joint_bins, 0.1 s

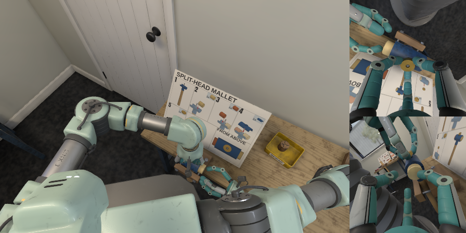R joints 22 67 -113 107 -100 -79 -40, 231 -221 111, 67 74 0, 37 -34 -86, 48, tips 0 -32 146, 28 16 146, -28 16 147. L joints 79 -15 -103 96 108 -98 68, 303 -173 153, 0 0 -100, -26 96 0, 24, tips 0 20 146, 17 -10 146, -17 -10 146. Torso joints 485. Base. Camera 41 -122 964, 49 -2 -87, -16 -99 -6

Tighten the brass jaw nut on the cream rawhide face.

128 127 128 129 129 130 126 86 128 128 128 128 128 128 128 128 128 123 129 132 128 127 120 90 17 128 128 127 128 129 127 129 128 127 128 128 128 128
